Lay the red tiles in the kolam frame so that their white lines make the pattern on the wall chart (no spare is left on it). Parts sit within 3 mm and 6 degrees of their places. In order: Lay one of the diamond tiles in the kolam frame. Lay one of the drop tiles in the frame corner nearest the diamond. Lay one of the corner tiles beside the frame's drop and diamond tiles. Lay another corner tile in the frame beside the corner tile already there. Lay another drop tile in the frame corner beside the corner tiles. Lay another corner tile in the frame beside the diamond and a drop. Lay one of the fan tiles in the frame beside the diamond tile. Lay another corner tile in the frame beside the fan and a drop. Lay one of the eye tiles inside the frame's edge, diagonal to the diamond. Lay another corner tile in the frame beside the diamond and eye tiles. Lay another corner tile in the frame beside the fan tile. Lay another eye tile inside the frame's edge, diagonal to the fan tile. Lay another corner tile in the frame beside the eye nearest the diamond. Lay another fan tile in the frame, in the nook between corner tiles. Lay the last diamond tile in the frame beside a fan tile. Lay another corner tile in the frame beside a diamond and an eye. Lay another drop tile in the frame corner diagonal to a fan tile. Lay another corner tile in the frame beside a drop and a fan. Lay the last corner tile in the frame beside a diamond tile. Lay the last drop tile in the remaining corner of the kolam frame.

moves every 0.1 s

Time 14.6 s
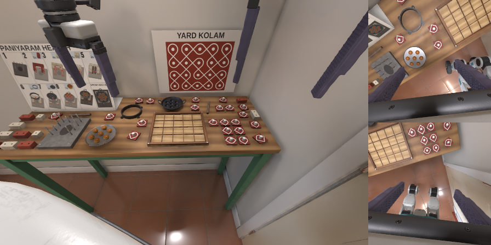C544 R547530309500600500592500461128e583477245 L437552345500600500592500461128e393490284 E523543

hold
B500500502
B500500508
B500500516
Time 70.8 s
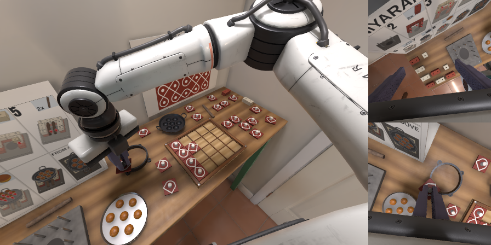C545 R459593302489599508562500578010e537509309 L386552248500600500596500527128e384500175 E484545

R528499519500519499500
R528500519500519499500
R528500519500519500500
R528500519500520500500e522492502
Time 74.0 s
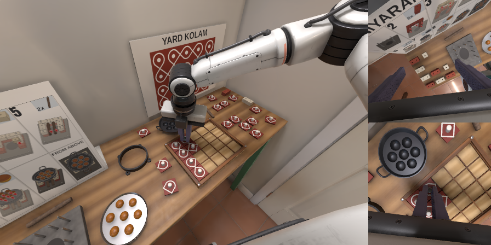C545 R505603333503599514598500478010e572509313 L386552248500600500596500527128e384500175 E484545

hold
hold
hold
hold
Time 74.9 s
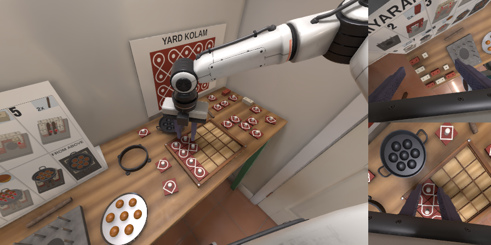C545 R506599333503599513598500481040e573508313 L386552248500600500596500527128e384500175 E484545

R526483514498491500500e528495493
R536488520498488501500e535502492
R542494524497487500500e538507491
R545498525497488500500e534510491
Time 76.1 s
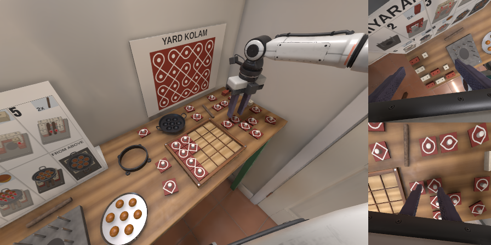C545 R558598362499600501594501533040e604517303 L386552248500600500596500527128e384500175 E484545

R513518507499494499500
R504515503
hold
hold
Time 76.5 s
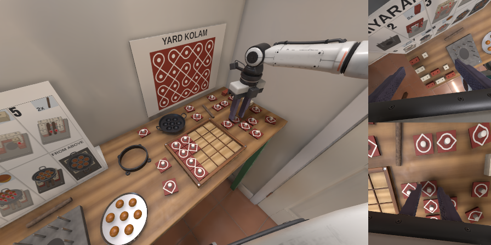C545 R562604364500600500593500538040e604520304 L386552248500600500596500527128e384500175 E484545

hold
hold
R500503500500500500460
R500505500
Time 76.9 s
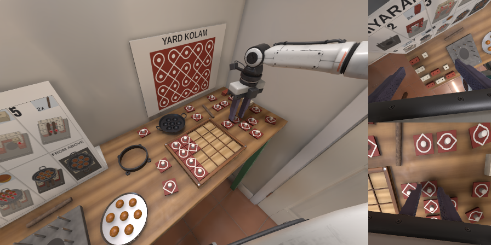C545 R562605364500600500593500538040e604520304 L386552248500600500596500527128e384500175 E484545

hold
R499501500
hold
hold
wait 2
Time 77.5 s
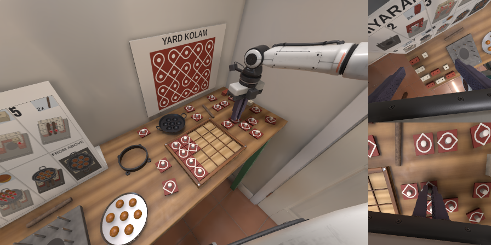C545 R562605364500600500593500538010e604521304 L386552248500600500596500527128e384500175 E484545

R499490499
R497479496
R489474487e503486495
R480476478e502485495
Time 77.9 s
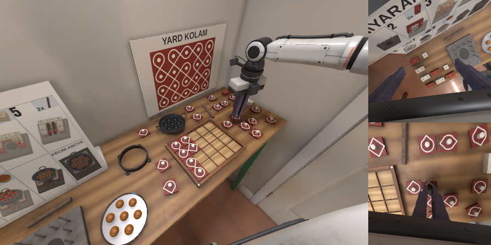C545 R559598362500600500593500538010e605517303 L386552248500600500596500527128e384500175 E484545

R472484469e501488496
R467492463e500490497
R465497460
R465499460
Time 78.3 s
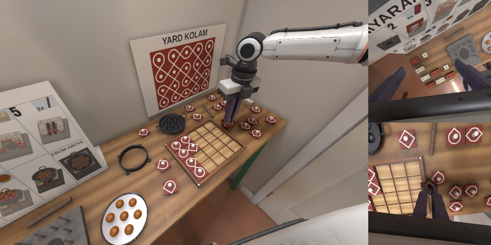C545 R546593346500600501593499538010e605513302 L386552248500600500596500527128e384500175 E484545

R464500460
R464500460
R464501460e483491507
R465502461e479490508
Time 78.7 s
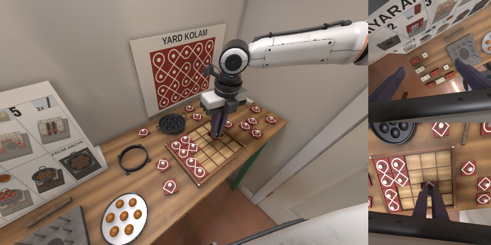C545 R530593329500600501593500538010e599509304 L386552248500600500596500527128e384500175 E484545

R470506465
R475509471
R483513481
R490514490
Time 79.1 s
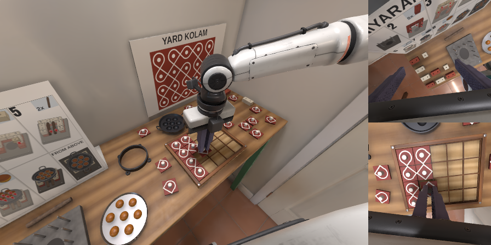C545 R520596317500600500593500538010e591508308 L386552248500600500596500527128e384500175 E484545

R496509496
R499503499
hold
hold
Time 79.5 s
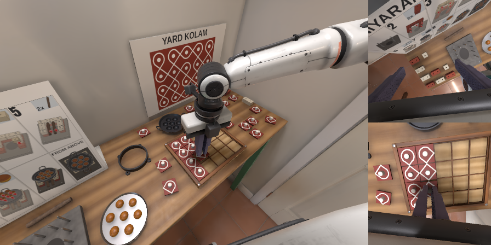C545 R518600315500600500593500538010e589509309 L386552248500600500596500527128e384500175 E484545

R500504500
R500508500
R500509500
R500507500
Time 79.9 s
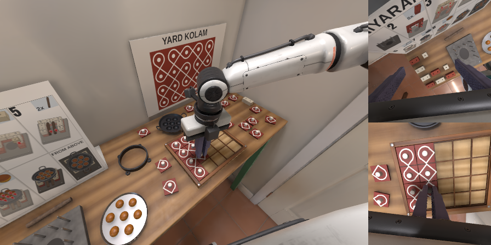C545 R518603315500600500593500538010e589511309 L386552248500600500596500527128e384500175 E484545

R500504500
hold
hold
R500501500500500500530
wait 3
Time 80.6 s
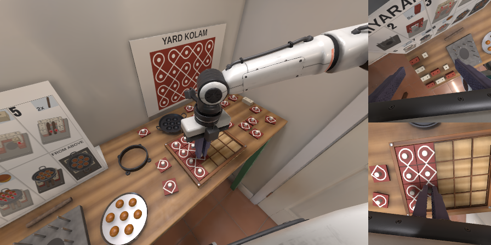C545 R518603315500600500593500538010e589511310 L386552248500600500596500527128e384500175 E484545

hold
hold
R499495500500498500500
R496486499500493500500
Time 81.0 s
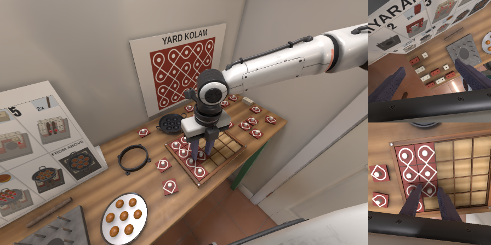C545 R518603315500600500593500538040e589511310 L386552248500600500596500527128e384500175 E484545

R488482498500489500500e490489500
R478484495500486500500
R468489492500483500500
R463494491500481500500
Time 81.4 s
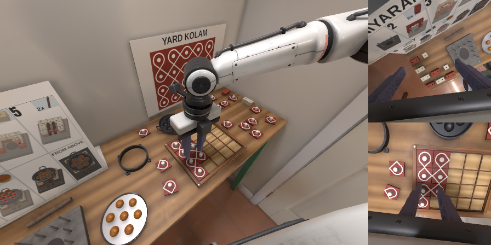C545 R511596314500600500584500554040e581508311 L386552248500600500596500527128e384500175 E484545

R461498491500481500500
R461502490500481500500e460501505
R463507491500482500500e462504504
R468513493500483501500e467509503
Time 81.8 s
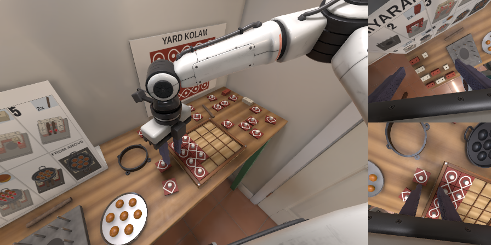C545 R492597309501600500562500578040e564508314 L386552248500600500596500527128e384500175 E484545

R477517495500485501500
R489517497501488501500
R496513499500493501500
R499506500500497501500
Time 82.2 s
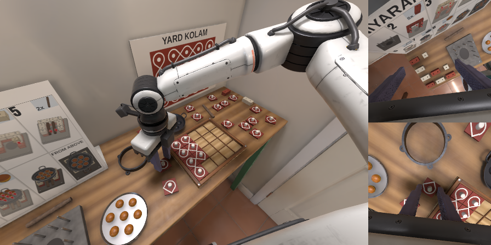C545 R486603308500600500547500588040e557513315 L386551248500600500596500527128e384500175 E484545

hold
hold
R500502500500500500460
R500505500
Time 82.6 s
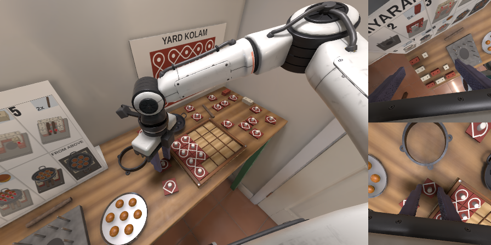C545 R486604308500600500546500589040e557513315 L386551248500600500596500527128e384500175 E484545

hold
hold
hold
hold
R500500500
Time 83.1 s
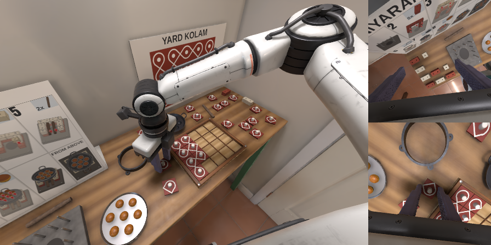C545 R486605308500600500546500589040e557514315 L386551248500600500596500527128e384500175 E484545

hold
hold
hold
hold
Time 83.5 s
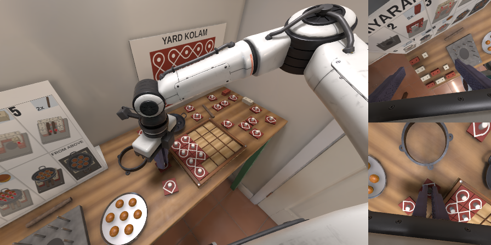C545 R486605308500600500546500589010e557514315 L386551248500600500596500527128e384500175 E484545

R500494500500504500500
R501488500500508500500
R504485500500511500500
R507485500500515499500
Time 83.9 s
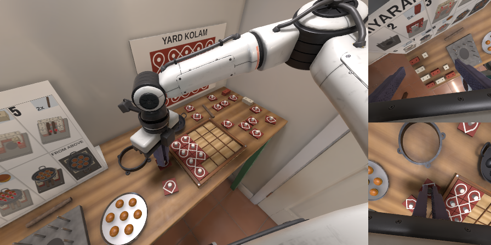C545 R487600308500600500558500581010e558511314 L386551248500600500596500527128e384500175 E484545

R510485500500517499500
R514487499500518500500
R517490499500519500500e516487496
R518492500499520500500
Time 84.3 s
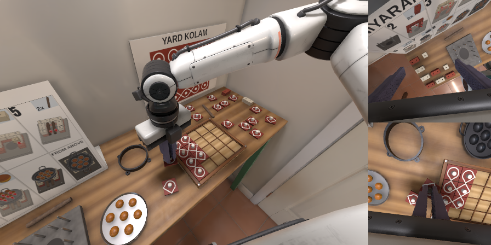C545 R492595307500600500576500565010e564506313 L386551248500600500596500527128e384500175 E484545

R518494500499520500500
R519496499500519500500
R520497499500519499500
R520499500500519499500
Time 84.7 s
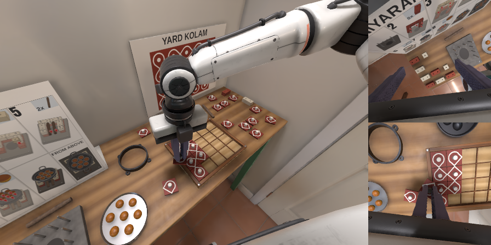C545 R502593307500600500593500536010e572504311 L386552248500600500596500527128e384500175 E484545

R520500500500519500500
R520500500500519500500
R520500499500519499500e517495494
R520500499500519499500e517494493
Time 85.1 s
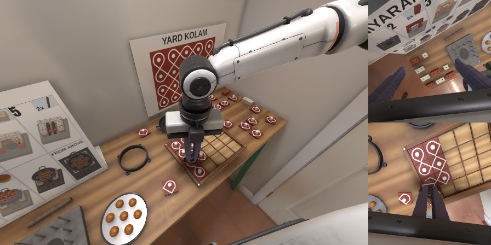C545 R510593307500600500600500507010e581502309 L386551248500600500596500527128e384500175 E484545

R519501499500519500500e518497494
R519502500500519500500e519499494
R519504500499519500500e518500494
R519505499499519500500
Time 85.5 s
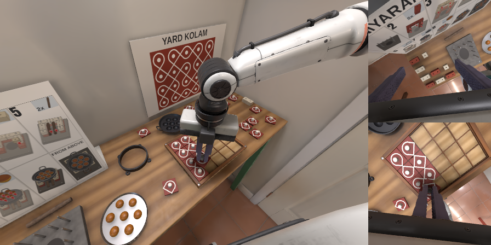C545 R518594307500600500598500481010e589502306 L386552248500600500596500527128e384500175 E484545

R517506499500517499500
R515508500500515499500
R510510500500512500500
R506510500500508500500
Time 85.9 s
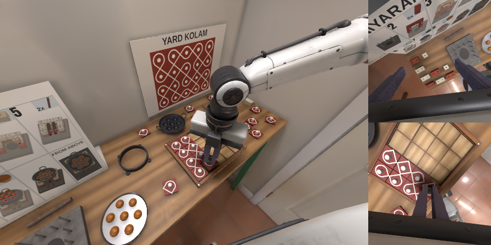C545 R524599306500600500591500458010e594504304 L386552248500600500596500527128e384500175 E484545

R503506500500504500500
R501502500
hold
hold
R500504500
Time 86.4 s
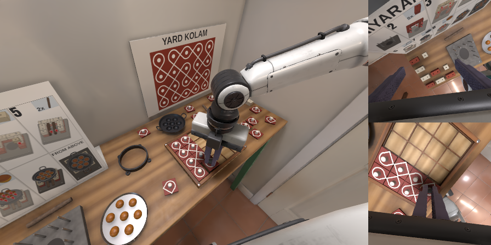C545 R525600306500600500590500456010e595505305 L386552248500600500596500527128e384500175 E484545

R500508500
R500509500
R499508500
hold
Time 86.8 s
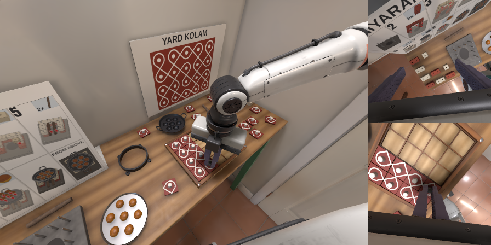C545 R525603306500600500590500456010e594506306 L386552248500600500596500527128e384500175 E484545

R500501500
hold
hold
R500500500500500500530
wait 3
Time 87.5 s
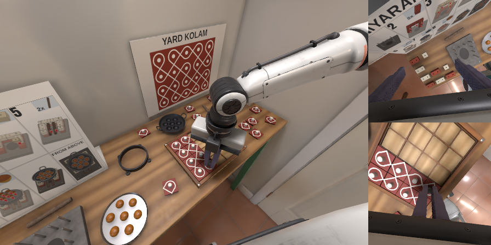C545 R525603306500600500590500456010e594506306 L386552248500600500596500527128e384500175 E484545

hold
hold
R501495501
R502487504501498500500
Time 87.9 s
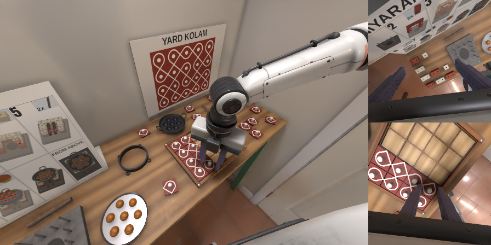C545 R525603306500600500590500456040e594506306 L386552248500600500596500527128e384500175 E484545

R505482513501495500500
R509483526501492499500e509495493
R513488537502490499500
R515494543502490499500
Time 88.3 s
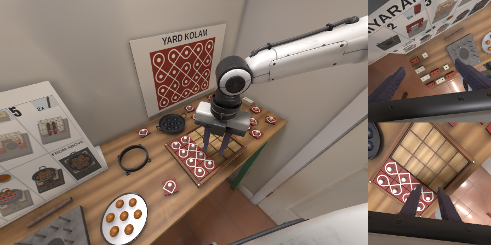C545 R529596317501600502594500466040e598504303 L386552248500600500596500527128e384500175 E484545

R516498545502490499500
R516500545502490499500
R516500546503490499500e502505501
R516500546503489499500e499504502
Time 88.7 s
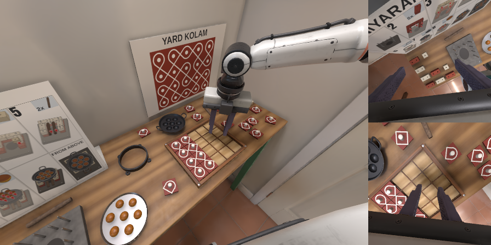C545 R536595337501600504598500481040e601508303 L386552248500600500596500527128e384500175 E484545

R516500545502489500500e498505503
R516500545502489500500
R516500545503490500500
R515500545503490499500
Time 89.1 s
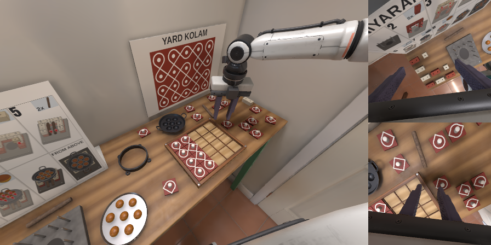C545 R543595357500600507600500497040e599511305 L386552248500600500596500527128e384500175 E484545

R515500546503489499500
R515499546503489500500
R516500546503490501500e485508509
R516502545503490500500
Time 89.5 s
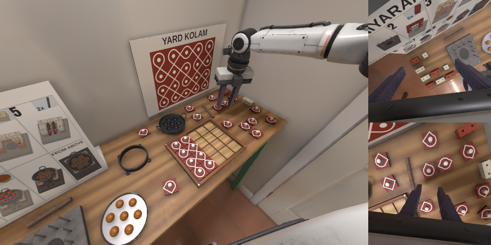C545 R550595377498600509599501513040e593515309 L386552248500600500596500527128e384500175 E484545

R514506542504489500500
R512513537503489500500
R509517527503492500500
R504518514502495500500
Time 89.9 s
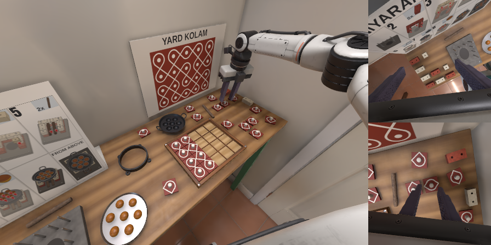C545 R556600392496599512596500527040e584523314 L386552248500600500596500527128e384500175 E484545

R501514506
R499507502501499500500
hold
hold
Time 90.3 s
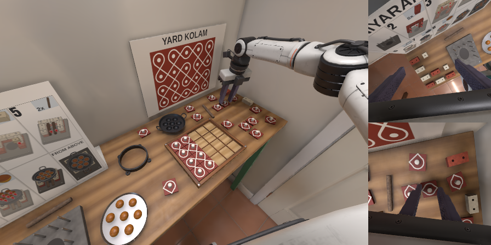C545 R556604394496599513595500530040e582526314 L386552248500600500596500527128e384500175 E484545

R500503500501500500460
R500505500
hold
hold
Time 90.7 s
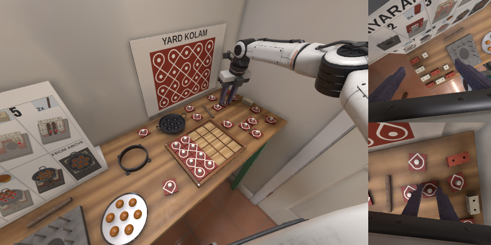C545 R556605394496599514595500530024e583526314 L386552248500600500596500527128e384500175 E484545

hold
hold
hold
hold
R499490499
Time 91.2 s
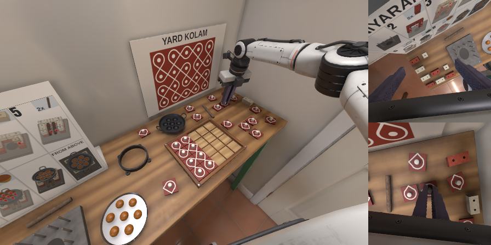C545 R556605393496599514595500530010e583526314 L386552248500600500596500527128e384500175 E484545

R497480496
R490475487e509480495
R483476478
R477483470
